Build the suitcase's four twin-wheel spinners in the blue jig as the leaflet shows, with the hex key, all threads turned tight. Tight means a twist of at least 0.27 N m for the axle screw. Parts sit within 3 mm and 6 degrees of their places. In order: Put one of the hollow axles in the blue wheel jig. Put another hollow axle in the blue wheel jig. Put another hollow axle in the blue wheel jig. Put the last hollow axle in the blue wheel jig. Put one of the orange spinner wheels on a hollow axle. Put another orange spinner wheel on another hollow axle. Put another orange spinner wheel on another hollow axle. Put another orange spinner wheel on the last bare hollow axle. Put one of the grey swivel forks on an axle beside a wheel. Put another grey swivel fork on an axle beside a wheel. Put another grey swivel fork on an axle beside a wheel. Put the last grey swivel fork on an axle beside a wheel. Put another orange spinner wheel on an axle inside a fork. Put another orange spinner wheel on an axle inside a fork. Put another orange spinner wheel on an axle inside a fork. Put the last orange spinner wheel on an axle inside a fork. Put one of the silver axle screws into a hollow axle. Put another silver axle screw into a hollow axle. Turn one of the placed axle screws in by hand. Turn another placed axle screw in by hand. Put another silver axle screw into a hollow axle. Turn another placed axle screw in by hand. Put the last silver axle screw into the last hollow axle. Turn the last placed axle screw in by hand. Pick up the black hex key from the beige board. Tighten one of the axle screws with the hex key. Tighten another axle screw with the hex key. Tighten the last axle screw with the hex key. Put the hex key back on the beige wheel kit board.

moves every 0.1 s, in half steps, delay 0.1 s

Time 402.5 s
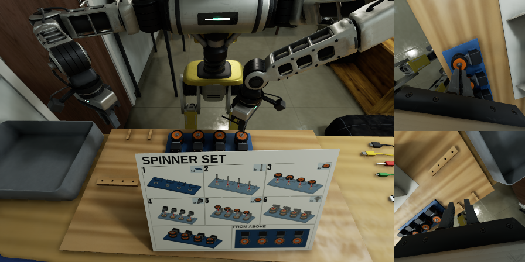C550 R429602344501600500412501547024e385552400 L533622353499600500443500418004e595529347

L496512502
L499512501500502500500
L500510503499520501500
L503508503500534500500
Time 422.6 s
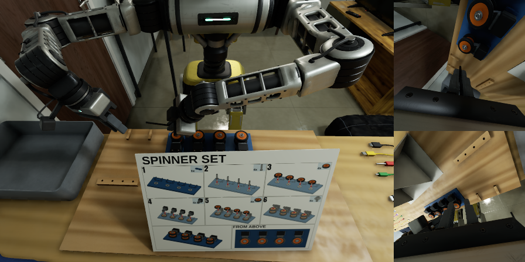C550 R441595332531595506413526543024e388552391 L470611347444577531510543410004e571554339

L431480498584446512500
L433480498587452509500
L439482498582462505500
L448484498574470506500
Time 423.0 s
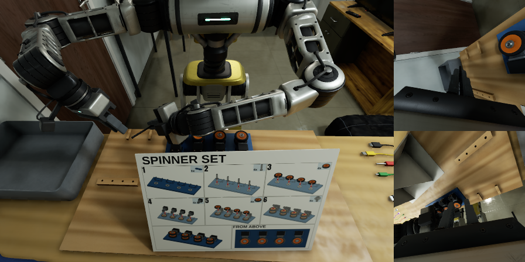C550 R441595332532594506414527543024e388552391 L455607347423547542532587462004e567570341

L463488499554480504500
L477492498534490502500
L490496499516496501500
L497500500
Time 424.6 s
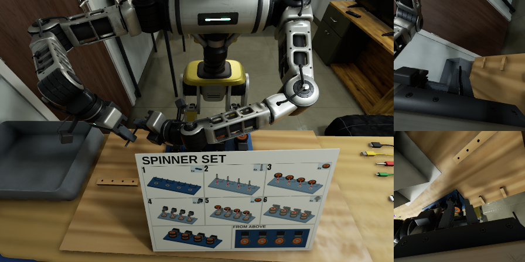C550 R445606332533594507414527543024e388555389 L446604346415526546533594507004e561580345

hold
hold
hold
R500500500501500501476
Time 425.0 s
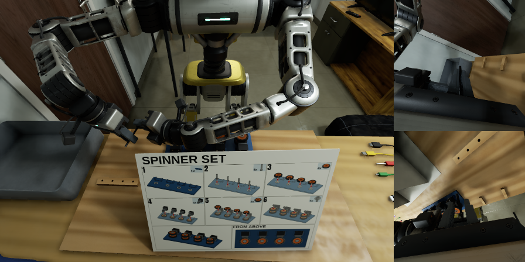C550 R445608332533594507414527543024e388555389 L446604346415526546533594507004e561580345

hold
hold
hold
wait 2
L500500500500500500520
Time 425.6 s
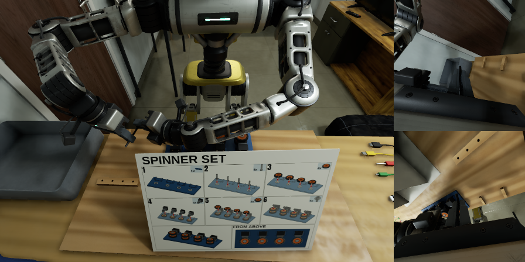C550 R445608332532594508414526543005e388555389 L446604346415526545533594507004e561580345

hold
hold
hold
L504498498
L510496495
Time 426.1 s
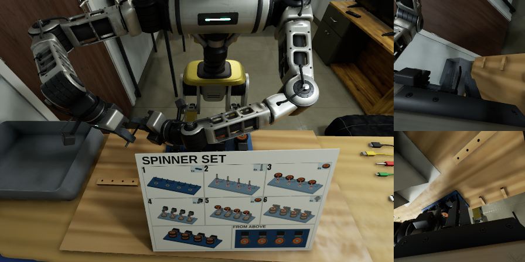C550 R445608332532594508414526543005e388555389 L446604346415526545533594507024e561580345

L521494489
L532492483
L532490483
L524492486
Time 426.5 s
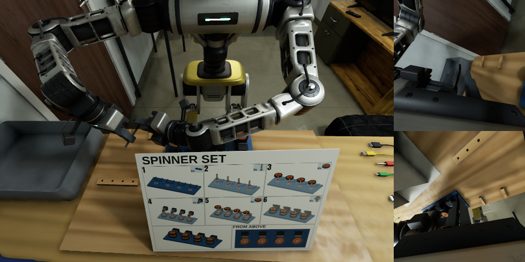C550 R445608332532594508414526543005e388555389 L450603344415526545533594507024e565579344

L512494492
L506498497
hold
hold
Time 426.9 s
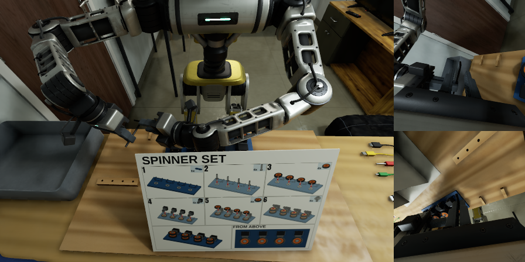C550 R445608332532594508414526543005e388555389 L454601342415526545533594507024e567578344

R500502503499496499500 L513502504497500497526
R499504507497492500500 L531504507495500493500
R498508511493484502500 L560504515494500486500
R498514517492476503500 L586506522489500479500
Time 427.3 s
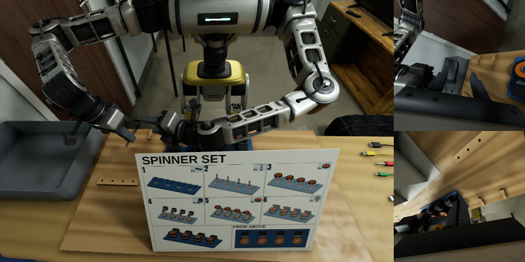C550 R445608333532594508412527539005e388555390 L458602344416530545536593505050e571577343

R497518521489466503500 L609508527486502474500
R495522528486458503500 L624510531485502469500e601414506
R494528533482450505500 L631510532483500468500e598410517
R493530537483446506500 L633510533483500468500e593412529
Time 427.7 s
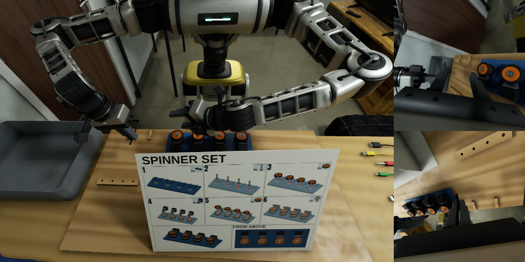C550 R444613338528596507404527512005e387556393 L482604349424550540554584496050e590563343

R494532538483444506500 L631510532485502469500
R493532537483442506500 L633510530485502469500
R493530537485440508500 L633510525485502467500
R494532538486440509500 L635510516483502465500
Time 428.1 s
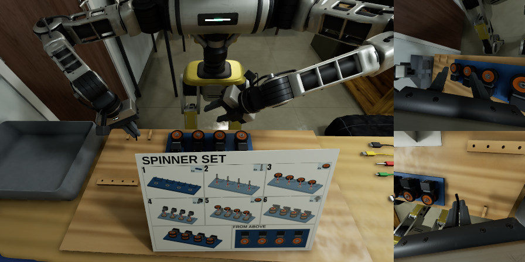C550 R442619346521598504408521468005e385557398 L510606356437570533571570487050e610547351

R494532538488442508500 L636508500485502467500
R494532538488442508500 L637508491483502468500e565474577
R493530537489440509500 L638508481483502468500
R493530537490440510500 L638508478483502465500
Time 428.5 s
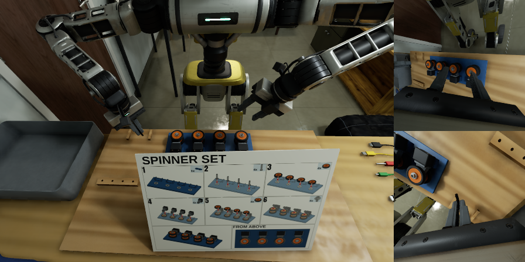C550 R441625353514599502426512434005e384557403 L535607356453585525583552480050e625539367

R493532537492440509500 L639508476483500465500e550522582
R493532537493442507500 L641508475483500465500
R496528534495446509500 L643506475485500467500
R496524531495452509500 L639504473485502467500
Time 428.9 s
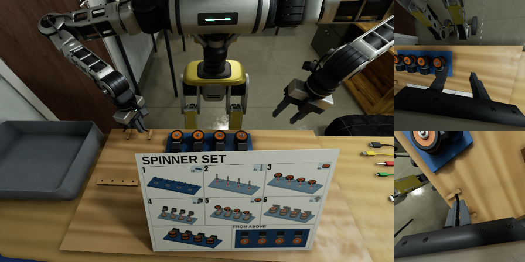C550 R440633362506600500466503406005e384557407 L568609351476596512593526475050e637542385

R495520526496460507500 L628504477486500468500
R495516520497470506500 L611504480488500472500
R498510511499480504500 L580502484491500481500
R499506507500488503500 L551500490494500486500
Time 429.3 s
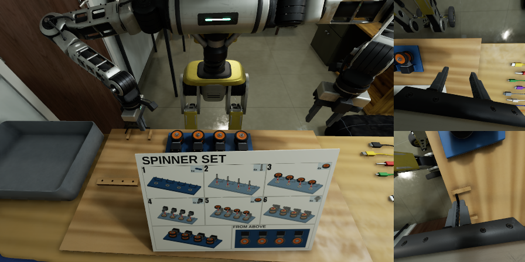C550 R439637367501600499492499400005e383558408 L592610347496600502596505473050e641549400

R500502503501494501500 L527500495
hold
R500500500
hold
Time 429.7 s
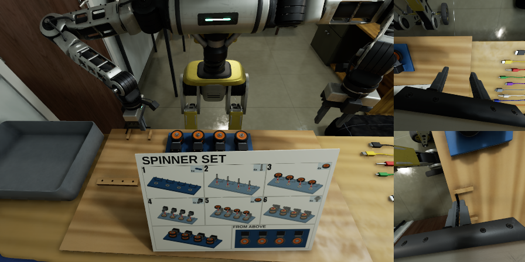C550 R439637368500600499497499400005e383558408 L597610346500600500596500473050e642550403

hold
R500502500
R499506499
R499512499
R499516499
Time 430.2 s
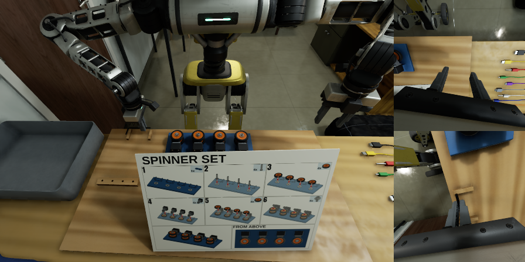C550 R439638368501600499496499400005e384558408 L597610346500600500596500473050e642550403

R499518499
R500516500
R500512500
R500508500
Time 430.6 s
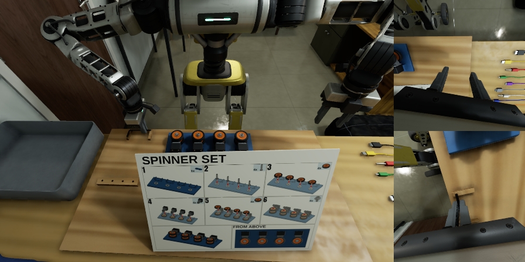C550 R439642368501600499496499400005e384560407 L597610346500600500596500473050e642550402

hold
hold
R500502500499500499540
R500502500499500499540
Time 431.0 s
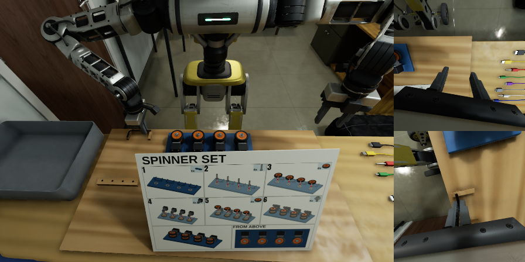C550 R439642368500600499496499400005e384560407 L597610346500600500596500473050e642550402

R500502500500500500534
R500500500
hold
R500494500
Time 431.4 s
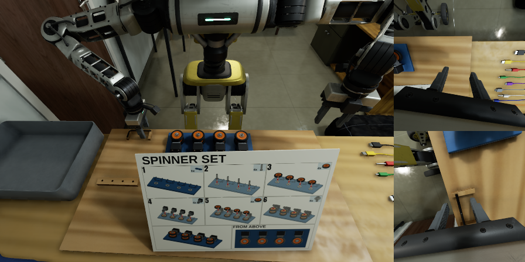C550 R439643368500600499496499400050e384560407 L597610346500600500596500473050e642550402

R500488500
R494472497
R483456492
R465438482
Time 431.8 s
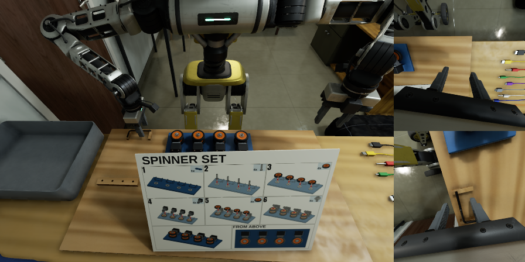C550 R438638367500600499496499400050e384559408 L597610346500600500596500473050e642550402

R448426474
R431418463
R421418459503500500500
R422426461
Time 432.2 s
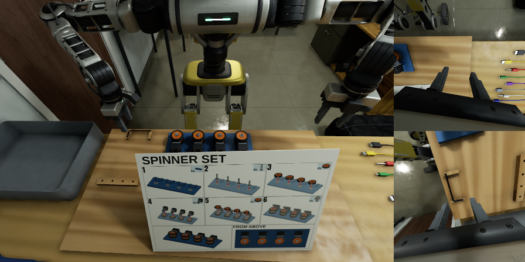C550 R426622361500600499496499400050e383553417 L597610346500600500596500473050e642550402

R432436464
R452456475
R471474484
R487488493
